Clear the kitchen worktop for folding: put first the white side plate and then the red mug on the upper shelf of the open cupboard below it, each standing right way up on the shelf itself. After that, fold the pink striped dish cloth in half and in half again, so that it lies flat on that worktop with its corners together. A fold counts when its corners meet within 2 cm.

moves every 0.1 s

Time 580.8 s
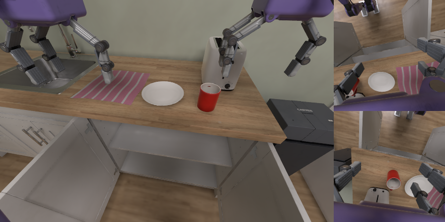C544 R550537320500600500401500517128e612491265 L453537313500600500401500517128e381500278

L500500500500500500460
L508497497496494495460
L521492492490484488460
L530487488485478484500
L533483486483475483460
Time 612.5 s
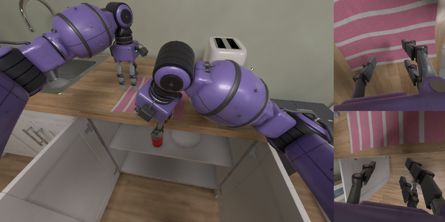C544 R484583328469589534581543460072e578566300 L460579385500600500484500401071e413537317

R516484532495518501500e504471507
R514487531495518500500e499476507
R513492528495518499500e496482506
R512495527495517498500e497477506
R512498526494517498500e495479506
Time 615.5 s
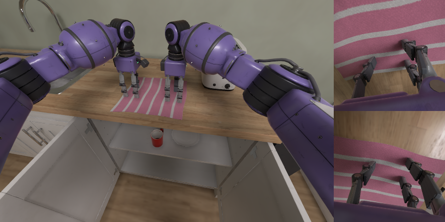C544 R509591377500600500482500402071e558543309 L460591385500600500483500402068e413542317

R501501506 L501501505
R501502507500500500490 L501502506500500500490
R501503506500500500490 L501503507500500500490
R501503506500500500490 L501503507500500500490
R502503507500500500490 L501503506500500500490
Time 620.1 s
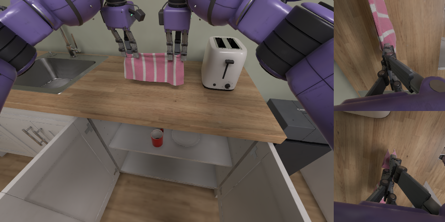C544 R510551382503599516483516403000e557520308 L461551391503599516482516403000e413524316

R495526471510500499500 L494526471510500498500
R495536469510500499500 L494535470509500497500
R496542469509500498500 L494541469509500497500
R495543471509500498500e514517498 L494543470509500498500e461508467
R495542472509500499500e520525493 L494542471509500498500e465503468
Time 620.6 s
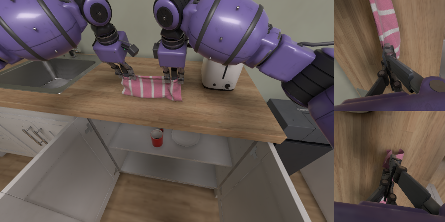C544 R507568366507593535484536408000e575534305 L458567375506593536483536408000e389532300

R496540472509500499500e510519496 L494540472510500498500e470501468
R496535474509500499500e509525495 L495535474509500498500e476498471
R496528476508500499500e508526495 L495529476508500498500
R497522481506500499500e504517497 L497522480506500498500
R498514487504500499520 L498515485503500499520
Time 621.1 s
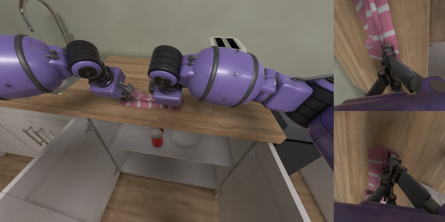C544 R505587351509585553485553417000e581547303 L456587360509585553485553417000e377531286

R498504490 L498505490501500499500
R498495491500500500525 L498495491500500500525
R498488487 L497488487500500500500
R497484483e499483502 L497484483499501500500
R498480482498500500500e500468502 L498479484497506501500
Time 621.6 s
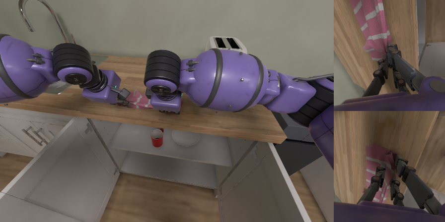C544 R504585345509584554485555418018e581544303 L454585354510584554485555418005e374525280

R501477484496500500500e503461500 L500475489494511501500
R508473484494500501500e510463495 L504478495492514502500
R514470482492500501500e515463491 L506484498491517503540
R522473483490500502500e523469486 L509489500492518503540
R529478484490500502540 L510492502493517503539
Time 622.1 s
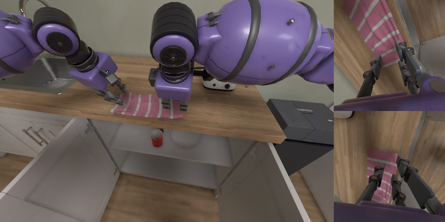C544 R509569335508589544484545412025e588524299 L456573350519591537460542419049e375522280

R535482486490500502540 L511494504494517504500
R538488488489500502540 L511496504494518505500
R540493490490500501540 L511498504494518505500
R541496492491500501540 L511499505495517505500
R538499493492500501528 L512500505496517505500
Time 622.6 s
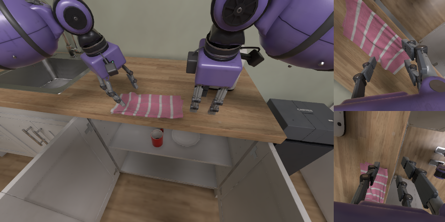C544 R530563328504596527483528405061e606522287 L462571352520596519431528433071e382529292

R534501494493500501500 L512500505496517505500
R527502495495500500500 L512501506496518505500
R520502496497500500500 L512502506497518505500
R511501498498500500500 L512503506498517506500
L512503507498517506500e521502518
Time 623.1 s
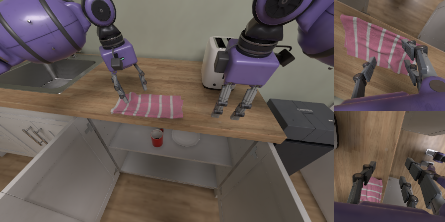C544 R543563325503598519483519403070e615523278 L469572355515599506410516460071e393533304

L513504508498518505500
L513505507499518505500
L513507507500518506500
L513507508500518506500
L512508508500517505500
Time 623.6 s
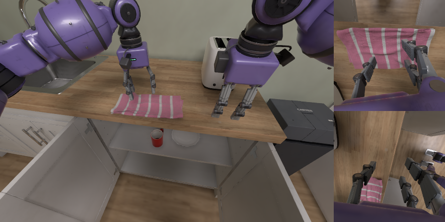C544 R543563325503598519483519403070e615523278 L476575359505600500400505494071e406535313

L512508508500516504500
L511509507500514503500
L509509506501511502500
L505505504501507501500
hold
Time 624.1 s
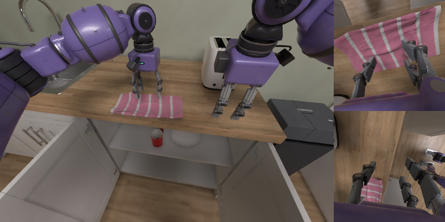C544 R543564325503598519483519403070e615523278 L482579363500600500402500518071e414537317

hold
hold
hold
R493502510498500500485
R485505520497500501500e484502519
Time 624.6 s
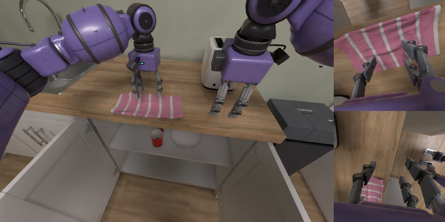C543 R541564329503599517483517403070e613524280 L482579363500600500402500518071e413537317

R479509529496500501500e477503524
R476511534495500501500
R473515536494500501500
R471519537493500501500
R472522536494499501500
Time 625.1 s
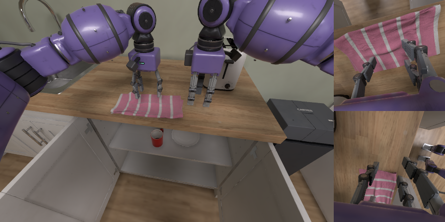C544 R527572347501600504483504402055e596528295 L482579363500600500402500518071e413537317

R474525534495499501500
R479528528496500501500
R484529521497500501500
R490525513498500501500
R495521506
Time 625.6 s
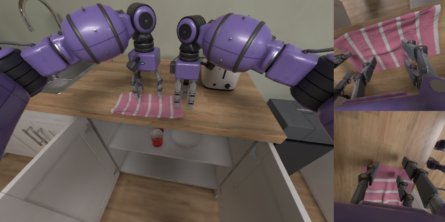C544 R518587359500600496483496402055e579535304 L482579363500600500402500518071e414537317

R498515502
R500509500501500501506
R500504500
R500501500500500500500
hold
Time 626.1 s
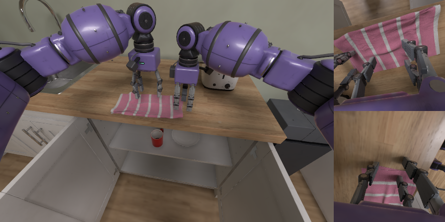C544 R518590360499600497483497401055e579538304 L482579363500600500402500518071e413537317

hold
hold
R500501500500500500507
R500501499500499500500e502496499
R500501497500499500506
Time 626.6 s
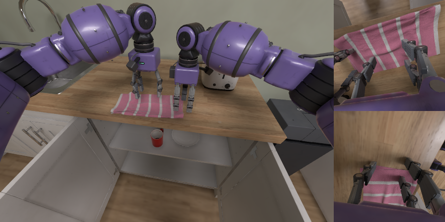C544 R518590359499600497484497401068e580537304 L482579363500600500402500518071e413537317

R500501496500499500500
R500501496500499500506
R500501497
R500501497500499500506
R500501496
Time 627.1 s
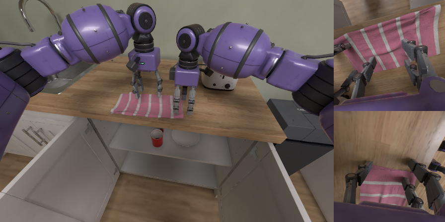C544 R518591357499600498486497401086e581537303 L482579363500600500402500518071e413537317

R500501496500499500500
R500501497500499500500
R500501497500499500500
hold
hold
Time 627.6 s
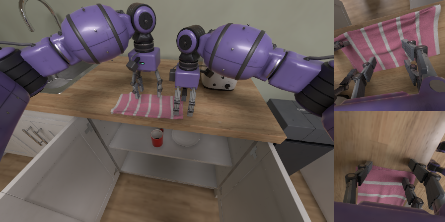C544 R518591356499600498487498401086e582538303 L482579363500600500402500518071e413537317

hold
R500495499500500500490
R500490498500500500490
R501488502500501500490
R501491507
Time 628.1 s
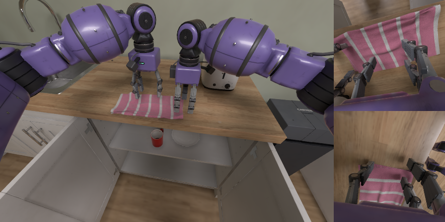C544 R518587356499600498486498401076e582536303 L482579363500600500402500518071e413537317

R500495510499501500461
R500498510499502500500
R500501509499502500500
R501504507
R501507504500501500500
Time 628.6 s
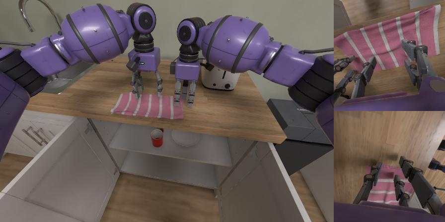C544 R518587361499600496484496401040e578536304 L482579363500600500402500518071e414537317

R500508501
R500508500
R500507500500500500506
hold
hold
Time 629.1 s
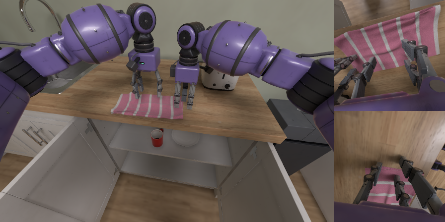C544 R518590361499600497483496401040e578537305 L482579363500600500402500518071e413537317

hold
R500503500500500500505
R500503498500499500500
R501502497500499500506
R500502496500499500500
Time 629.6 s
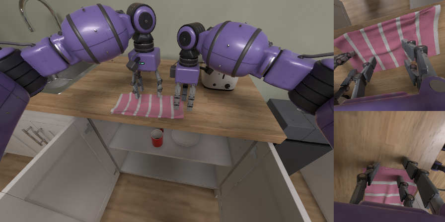C544 R518590360499600497484497401057e579538304 L482579363500600500402500518071e413537317

R500502497500499500505
R500502497499498499500
R501502497499498499505
R500502496500499500500
R501502496500499500500
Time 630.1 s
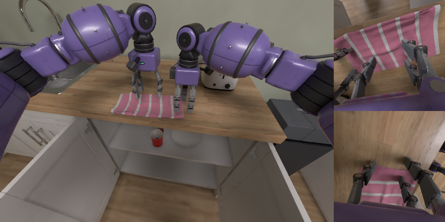C544 R518590358500600498487498401069e580538304 L482579363500600500402500518071e413537317

R501502496
R500503497499499500500
R500503498
R500502498499499500500
hold
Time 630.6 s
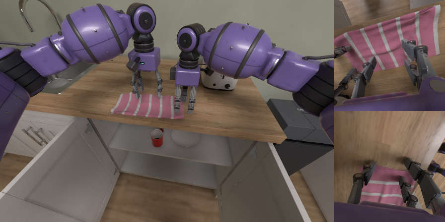C544 R518590357500600498488498401069e581538303 L482579363500600500402500518071e413537317

hold
R500501499504500499500
R500500498508500498500
R501499498506501498500
R501501499502503499500
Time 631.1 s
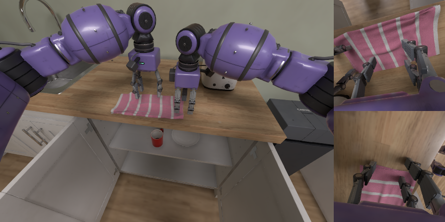C544 R518590357502600506487507401069e584537302 L482579363500600500402500518071e413537317

R501502500500503500500
R501502500500503500500
hold
hold
R500503500498500500500
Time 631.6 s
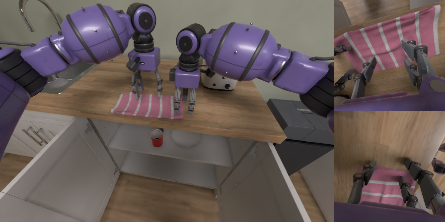C544 R518590356501600506484506401069e584538302 L482579363500600500402500518071e413537317

R500504501496500501500
R500504501496500501500
R500503501496500500505
R500503501
hold
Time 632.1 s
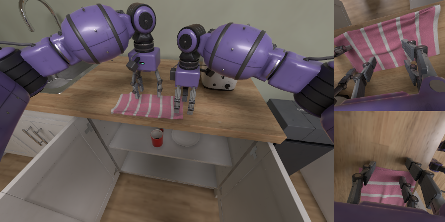C544 R518591357500600499484499401074e582538303 L482579363500600500402500518071e414537317

hold
R500502499500500500505
hold
R500501498500500500505e502497499
R500502497
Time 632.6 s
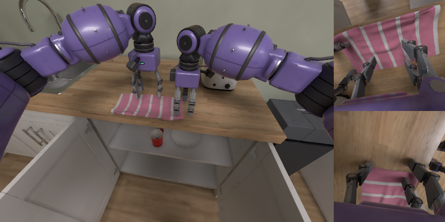C544 R518591356500600499484499401084e583538303 L482579363500600500402500518071e413537317

R500502497500500500505
R500502497
R500501497500500500505
R499502497
R499502497
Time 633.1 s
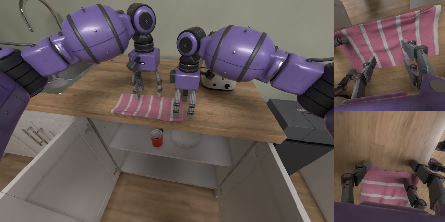C544 R518592354500600500484500401095e584538302 L482579363500600500402500518071e413537317

R499501497
R500502497
hold
hold
hold
R501496500
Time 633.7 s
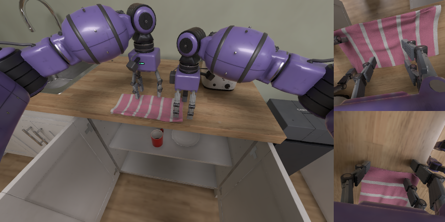C544 R518592354500600500484500401095e584539302 L482579363500600500402500518071e413537317

R501489499
R504482498501500500500
R508476495502500500500
R513471490502500500500
R519470484503500499500
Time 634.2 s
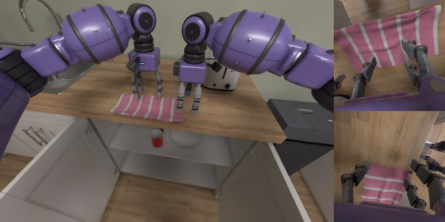C544 R521581351500600502484502401095e588533300 L482579363500600500402500518071e414537317

R523472479504500499500
R525474476504500499500e531483479
R527477473505500499500
R528481472505500499500
R526486473504501499500
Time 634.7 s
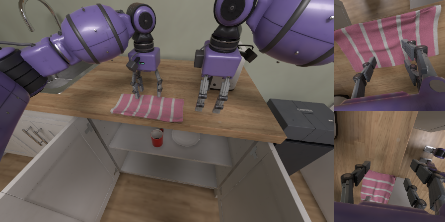C544 R536567337502599512484512402095e605525288 L482579363500600500402500518071e413537317

R523489476503501499500
R519492480502500499500
R514495485502500499500
R507499492
R502500498
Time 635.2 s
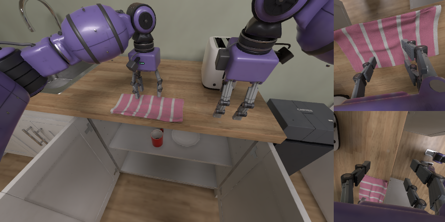C544 R545563328503598518483518403095e615523278 L482579363500600500402500518071e413537317

hold
hold
L498502489500499500500
L496505480500497500500
L497511485
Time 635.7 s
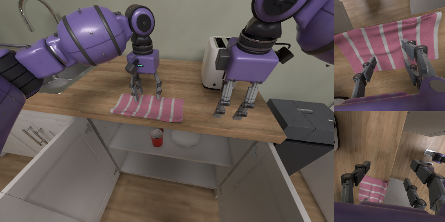C544 R545563328503598517483518403095e615523278 L481580358500600500401500516071e410538316

L499517495e495504497
L501521500
L500520501
L500515500
L500508500500500500486
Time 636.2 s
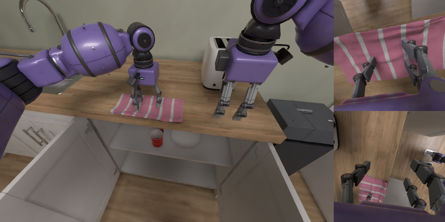C544 R545564328503598517483517403095e615523278 L481590357500600500401500515071e409542315

L503504499
L505501499500500500490
L506501499500500500490
L506501500500500500490
L505502499500500500490
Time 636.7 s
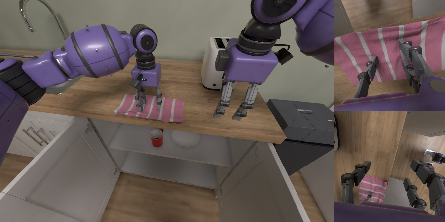C544 R545564328503598517483518403095e615523278 L483591357500600500401500515058e411542316

L505502499500500500490
L506502499500500500490
L506502499500500500490
L506502499500500500490
L505502500500500500490
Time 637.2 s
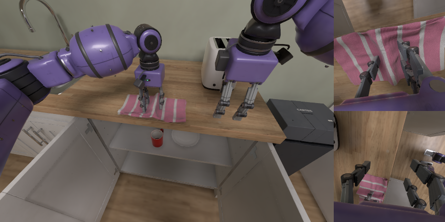C544 R545564328503598517483518403095e615523278 L486590356500600500401500515052e413543317

L503503500500500500490
L502503500500500500490
L501503500499500500490
hold
hold
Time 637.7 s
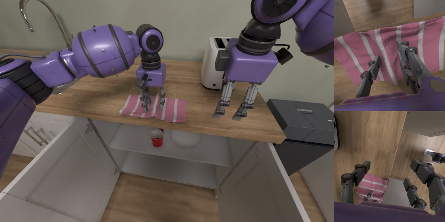C544 R545564328503598517483518403095e615523278 L487590356500600500401500515042e414543317

L499503500500500500490
L499503500500500500490
L499503500500500500490
hold
L500503500500500500490
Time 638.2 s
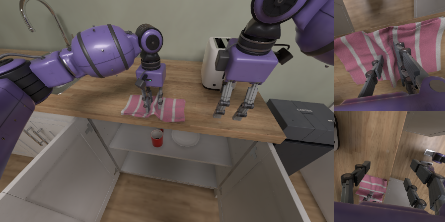C544 R545564328503598517483518403095e615523278 L487590356500600500401500515030e413543317

L500503500500500500490
L500503500500500500490
L500502500500500500490
L500502500500500500491
L500502500500500500494
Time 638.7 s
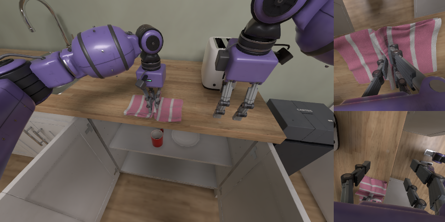C544 R545564328503598517483518403095e615523278 L487591356500600500401500515007e413543317

hold
L500501500500500500495
hold
hold
L499496500499500495500
